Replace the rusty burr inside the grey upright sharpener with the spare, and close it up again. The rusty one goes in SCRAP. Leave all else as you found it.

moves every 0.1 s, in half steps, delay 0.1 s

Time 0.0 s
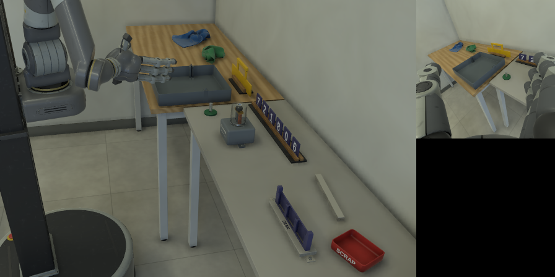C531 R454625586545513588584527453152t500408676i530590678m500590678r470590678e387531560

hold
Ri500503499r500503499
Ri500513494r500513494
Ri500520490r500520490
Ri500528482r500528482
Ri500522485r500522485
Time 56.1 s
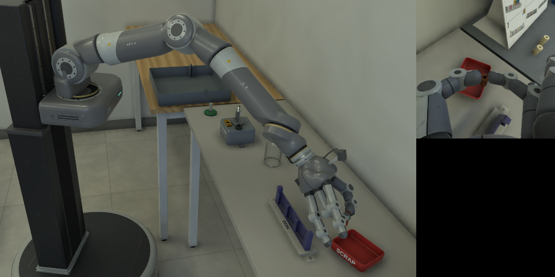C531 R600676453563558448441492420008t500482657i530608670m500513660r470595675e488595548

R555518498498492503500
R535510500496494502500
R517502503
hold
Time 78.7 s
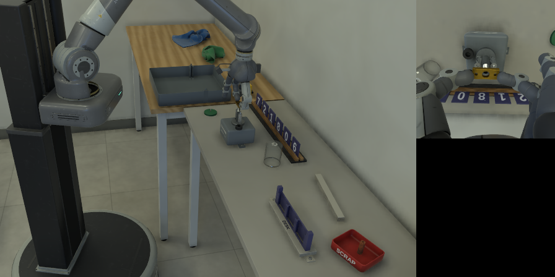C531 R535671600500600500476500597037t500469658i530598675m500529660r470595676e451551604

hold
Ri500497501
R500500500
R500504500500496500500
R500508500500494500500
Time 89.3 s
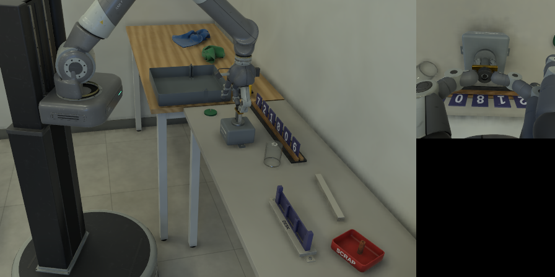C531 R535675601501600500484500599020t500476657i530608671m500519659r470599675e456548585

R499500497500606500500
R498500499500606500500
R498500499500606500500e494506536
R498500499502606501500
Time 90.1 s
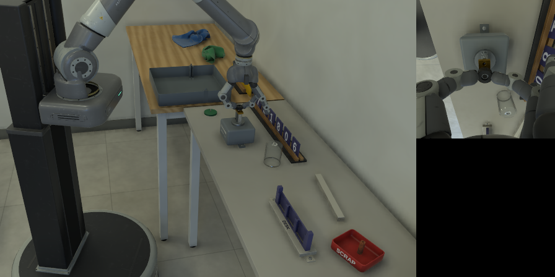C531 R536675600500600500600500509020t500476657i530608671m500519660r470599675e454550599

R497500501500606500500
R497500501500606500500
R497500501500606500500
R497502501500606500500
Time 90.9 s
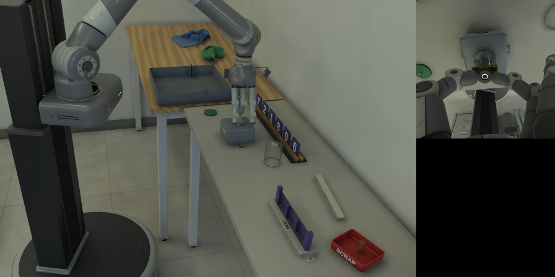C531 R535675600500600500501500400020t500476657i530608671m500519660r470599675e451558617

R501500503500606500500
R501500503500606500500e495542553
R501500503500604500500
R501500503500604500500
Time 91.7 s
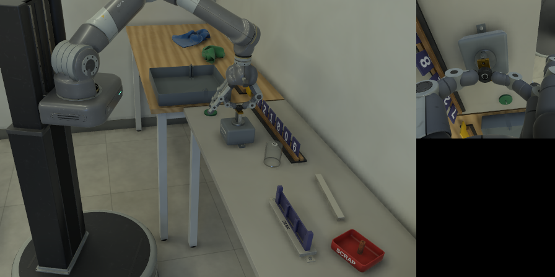C531 R535675600501600500400501506020t500476657i530608671m500519660r470599675e448576638

R501502498500606500500
R501500498500598500500
R501500498500560500500
R501500498500520500500
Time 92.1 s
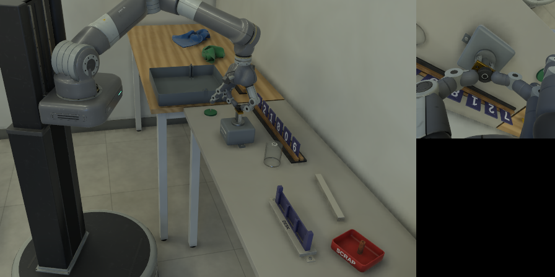C531 R535675601501600500431500572020t500476657i530608671m500519660r470599675e448588645

hold
hold
R501500498499496502500t500504498m500491495e503510502
R501500498500494500500t500501500m500497499e504516505
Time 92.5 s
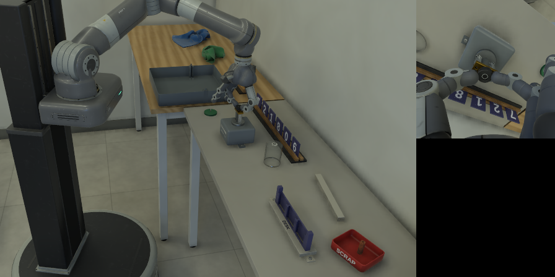C531 R535675601501600500433500575020t500476657i530608671m500519660r470599675e448590646

R501500498500486500500t500499500m500501500e502504501
R499500497500472500500t500498500m500502500
R499502497500440500500t500496500m500503500
R498502499499410502500t500495500m500503500
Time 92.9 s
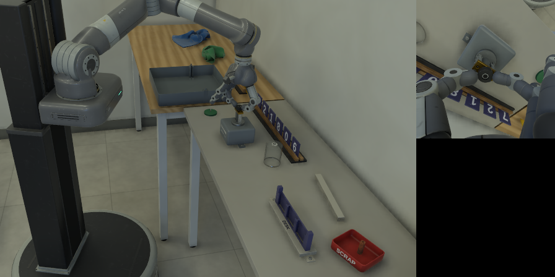C531 R535675600501600500421501562024t500475658i530608671m500522660r470599675e449590646

R500500500499396502500m500503500
R500498500500396500500t500498500i500506496m500503500r500508495
R500498500500396500500i500509494r500514491
R498498499500396500500t500501500i500512491r500515490
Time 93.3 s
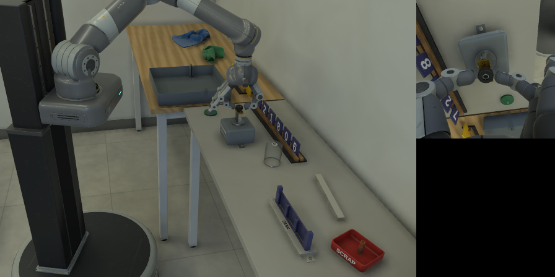C531 R535675600500600500401500488031t500471658i530610669m500525660r470603673e449578639

R500500500500396500500i500510492r500515489
R500500500500396500500i500509492r500513490
R500498500500396500500i500505495
R500498500500398500500i500505496r500506495e503464457
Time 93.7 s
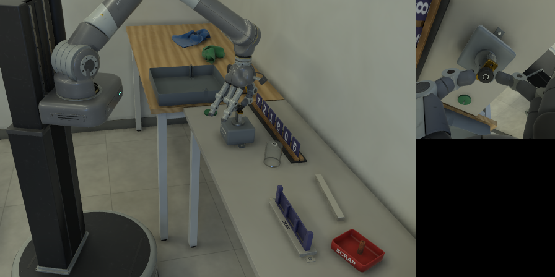C531 R535675600500600500440500420031t500472658i530620661m500526660r470621660e449567630

R500500500500398500500
R500500500500396500500i500505496
R498498499500396500500i500504496
R498498499500396500500i500502498
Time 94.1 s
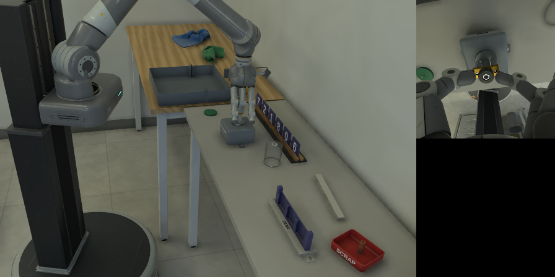C531 R535675600500600500516500401031t500472658i530623659m500526660r470624657e450559619

R500500500500396500500e507480462
R500500500500398500500
R500500500500398500500
R499500497500398500500
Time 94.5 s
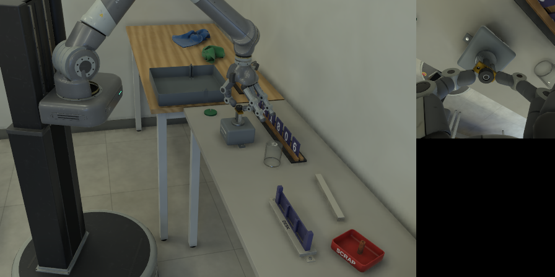C531 R535675601501600500582499443031t500472658i530624657m500526660r470625657e451554610

R501498498500396500500
R500498500500396500500
R500500500499396502500
R498500499499398502500e506496471
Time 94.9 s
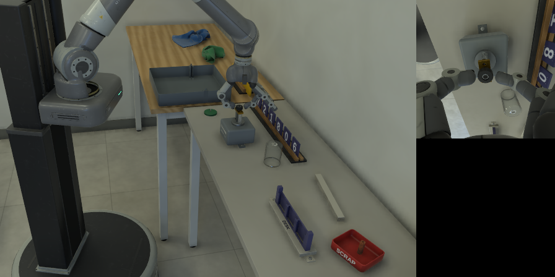C531 R535675600501600500598500520031t500472658i530624657m500526660r470625657e453550601

R500500500500398500500
R500500500500396500500
R501500498500396500500
R500500500500396500500
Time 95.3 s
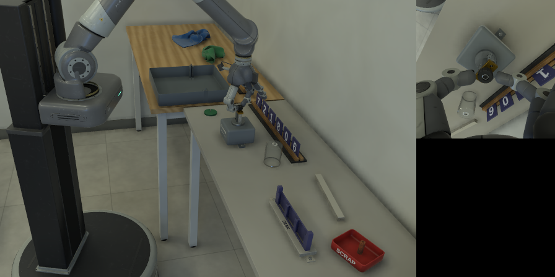C531 R535675600500600500553500585031t500472658i530624657m500526660r470625657e454549593

R498500499500398500500e506496475
R500498500500398500500
R500500500500396500500
R501500498500396500500
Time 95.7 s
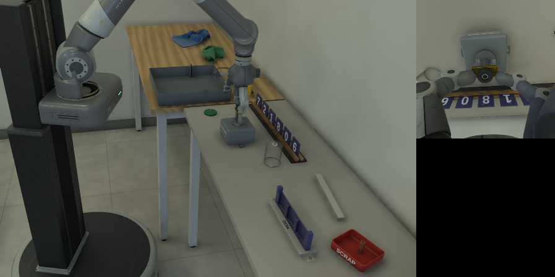C531 R535675601501600500476500597031t500472658i530624657m500526660r470625657e456548587

R500500500499396502500
R500500500499396502500
R500500500500396500500
R500500500500404500500e504502479
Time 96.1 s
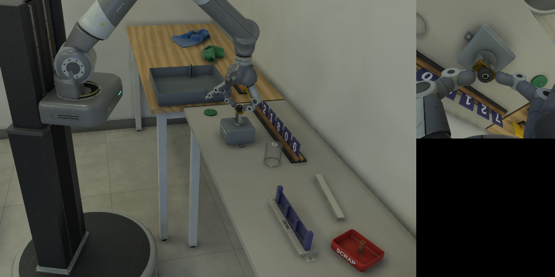C531 R535675600500600499413500549031t500472658i530624657m500526660r470625657e458548580

R500500500500442500500
hold
hold
hold
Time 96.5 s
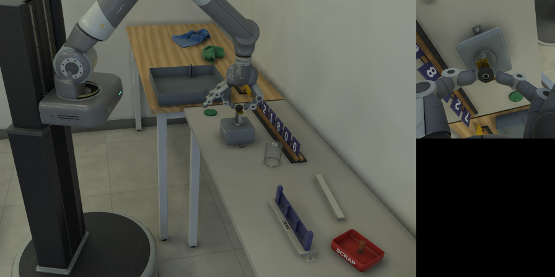C531 R535675600500600500401500515031t500472658i530624657m500526660r470625657e458549577

R500500500500500500500t500505500m500495499
hold
Rm500495500
Rt500503500m500495500
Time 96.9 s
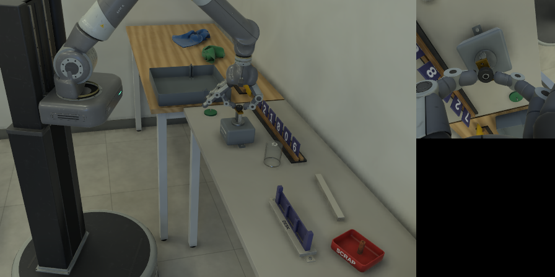C531 R535675600500600500401500515024t500475658i530624657m500523660r470625657e458549577

Rt500499500m500498499
Rt500502499i500495504m500494497r500495504
Rt500504497i500493506m500490495r500493506
Rt500505497i500493506m500489495r500493506
R500498500500524500500t500507497i500492506m500488495r500492506
R500498500500568500500i500492506r500492506
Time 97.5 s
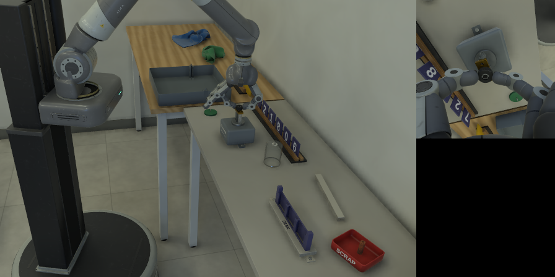C531 R535675600500600500401500515021t500476657i530619662m500520660r470619662e458549577

R500500500500598500500i500492506r500492506
R500500500500606500500i500492505r500492505
R500500500500606500500i500492505r500492505
R500500500500606500500i500492505r500492505e493500534
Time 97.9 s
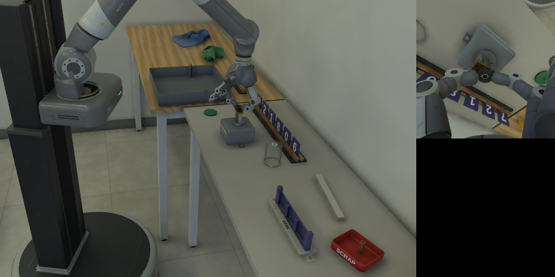C531 R535675600500600500431501572020t500477657i530610669m500520660r470610668e457548582

R498500499500606500500i500492505r500492505
R498500499500606500500r500493504
R498500499500606500500
R498500499501606498500e493504534
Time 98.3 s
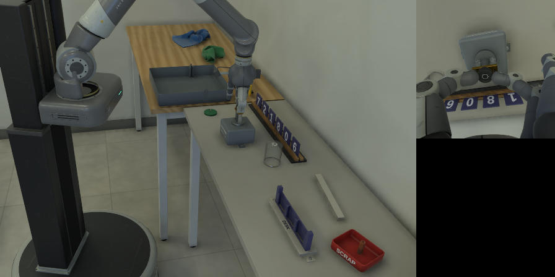C531 R535675600500600499506501600020t500477657i530600674m500520660r470601674e456549588

R498500499501606498500
R498500499500604500500
R498500499502606501500
R497500501500606500500i500501499r500498500
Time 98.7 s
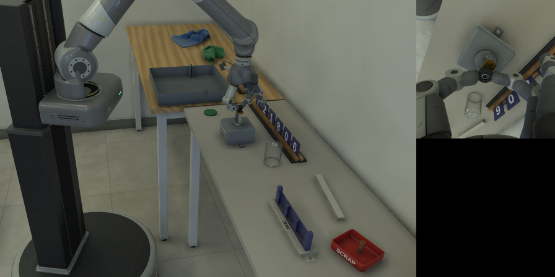C531 R536675600500600500577500564020t500477657i530599675m500520660r470599675e454550596

R497500501500606500500e494510541
R497500501500606500500
R499500502500606500500i500498501r500498501
R499500502500606500500
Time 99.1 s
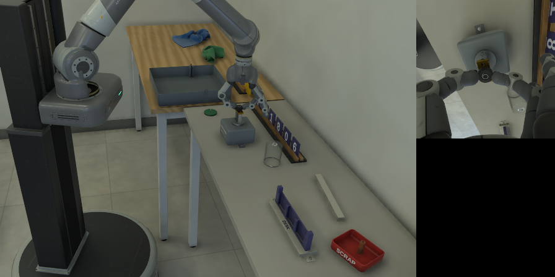C531 R535675600500600500599500487020t500477657i530600674m500520660r470596675e453552604

R499500502500606500500
R499500502500604500500e492520547
R499500502500604500500
R499502502498606499500
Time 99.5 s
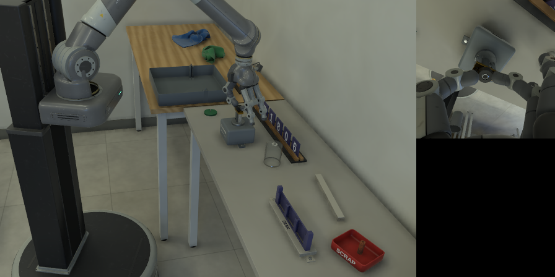C531 R535675600500600500558500419020t500477657i530598675m500520660r470595676e452555613

R499502502498606499500
R499500502500606500500
R500500500500606500500
R500502500500606500500e494542552
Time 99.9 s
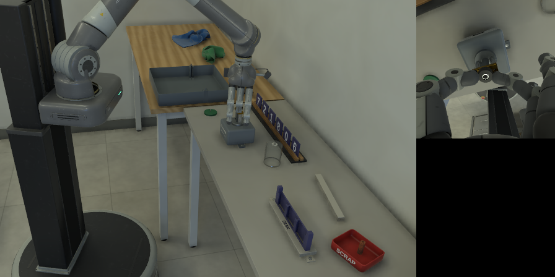C531 R535675600500600500480500402020t500477657i530598676m500520660r470595676e450561622

R500502500500606500500
R500500500500604500500
R500500500499604502500
R500502500499606502500
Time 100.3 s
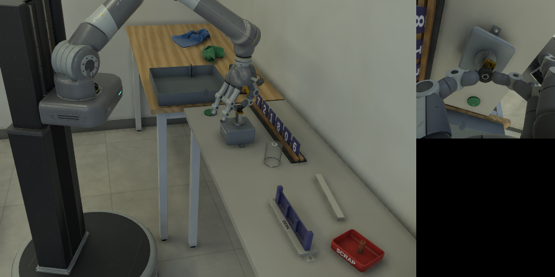C531 R535675600500600501415501447020t500477657i530598676m500520660r470595676e449570633

R500502500500606500500
R500500500500606500500
R500502500499606502500
R501502498499606502500
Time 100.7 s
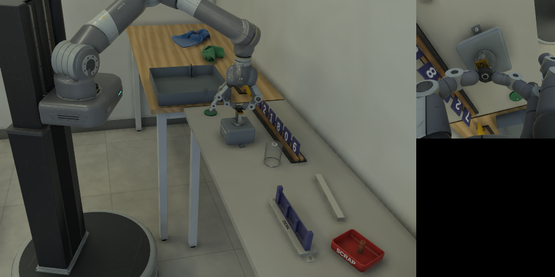C531 R535675600500600500404500526020t500477657i530598676m500520660r470595676e449582642

R500500500500580500500
R500500500500538500500
hold
hold
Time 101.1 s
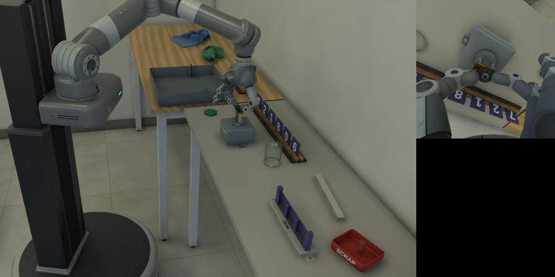C531 R535675601500600500434500575020t500477657i530598676m500520660r470595676e449592647

R499500497500496500500t500504499m500491496e502512504
R499500497500492500500t500501500m500497499e501516506
R500502500500486500500t500499500m500501500
R500500500500472500500t500498500m500502500
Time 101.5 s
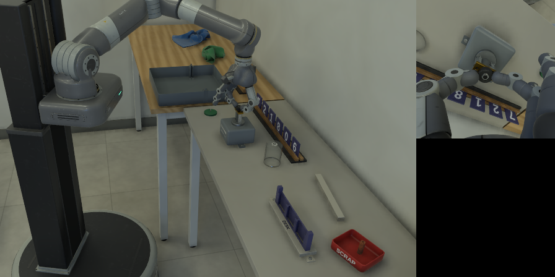C531 R535675600500600500432500573020t500477657i530598676m500520660r470595676e449594647

R501500498500440500500t500497500m500503500
R500502500500412500500t500496500m500504500
R498500499500398500500
R498498499500396500500t500498500i500506497r500507497
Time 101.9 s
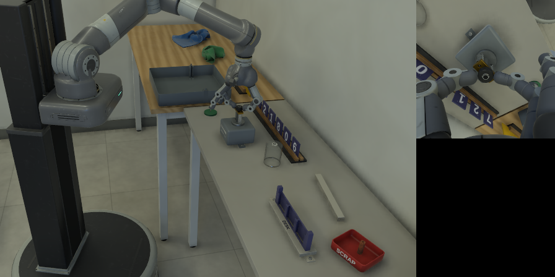C531 R535676601500600500407500538026t500474657i530598676m500524660r470595676e449587644

R500498500500396500500i500515491r500517491
R500498500500396500500i500520487r500517491
R500498500500396500500i500519487r500516490
R500500500500396500500i500513490r500513490e502458462
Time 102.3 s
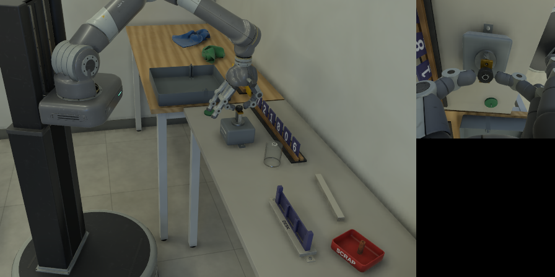C531 R535676600500600500409500459030t500472657i530610669m500526661r470608670e449574636

R500500500500398500500i500508493r500510492
R500500500500398500500r500509493
R500498500500396500500
R500498500500396500500i500502499
